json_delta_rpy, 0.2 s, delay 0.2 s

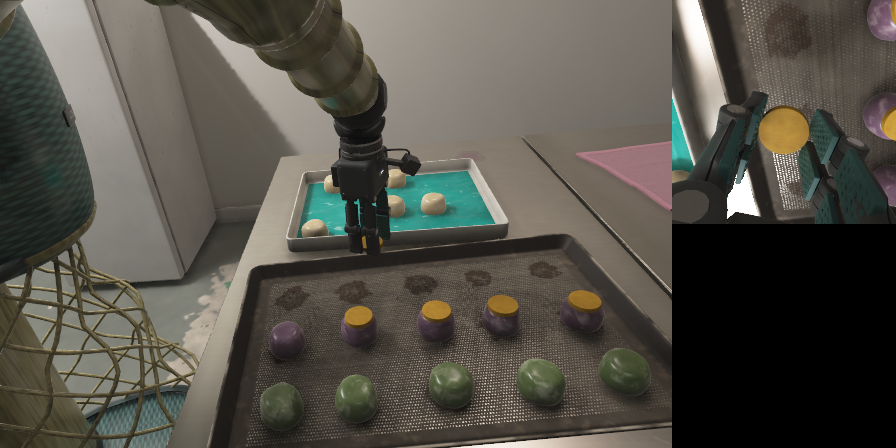R 629 -292 102, 1 0 -100, -68 -73 -1, 39. Base. Camera 408 -894 496, 23 84 -49, 94 -32 -11

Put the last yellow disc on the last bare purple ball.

{"arm": {"position": {"x": -41.8, "y": -20.0, "z": -1.7}, "rotation": {"roll": 0.2, "pitch": 0.2, "yaw": 0.0}, "grip": 0.32}}
